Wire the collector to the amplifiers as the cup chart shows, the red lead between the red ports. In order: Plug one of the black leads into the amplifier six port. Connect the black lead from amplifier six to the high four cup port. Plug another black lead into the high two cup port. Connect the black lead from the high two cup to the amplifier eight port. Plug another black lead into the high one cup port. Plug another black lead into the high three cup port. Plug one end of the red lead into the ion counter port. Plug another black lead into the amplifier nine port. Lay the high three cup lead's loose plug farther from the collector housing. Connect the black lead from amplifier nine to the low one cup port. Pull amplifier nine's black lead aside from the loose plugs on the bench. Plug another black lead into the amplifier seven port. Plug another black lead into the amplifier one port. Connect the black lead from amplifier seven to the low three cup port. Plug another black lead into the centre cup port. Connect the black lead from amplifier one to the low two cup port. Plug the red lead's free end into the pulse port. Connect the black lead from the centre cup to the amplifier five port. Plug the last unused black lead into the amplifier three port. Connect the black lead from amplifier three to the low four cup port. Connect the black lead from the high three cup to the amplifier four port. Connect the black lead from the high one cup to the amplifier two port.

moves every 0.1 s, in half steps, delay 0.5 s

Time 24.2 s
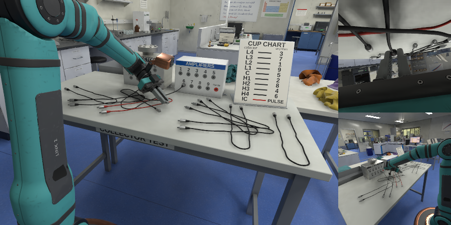C525 R497583455566559453558501582012

R435476571502434504500
R436478569502434504500
R436478569501432503500
R433480570502432501500
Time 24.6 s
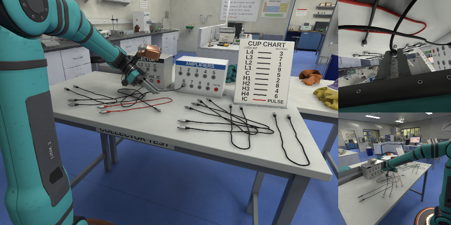C525 R485578468578559481523501597012

R432480569502432501500
R429482570502432504500
R428488571502432504500
R431496573502434504500
